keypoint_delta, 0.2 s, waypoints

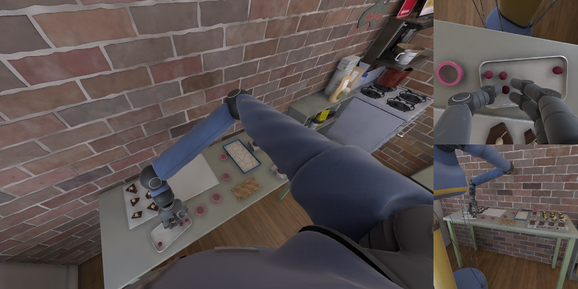R -206 842 218, 2 100 -8, -82 -2 -58, 14, tips 0 -19 177, 15 18 179, -15 18 178. Base. Camera 883, 0 76 65, 100 0 0

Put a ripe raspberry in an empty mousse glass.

R500506500496501498503501503t500500500i500500500m500500500 B500500500
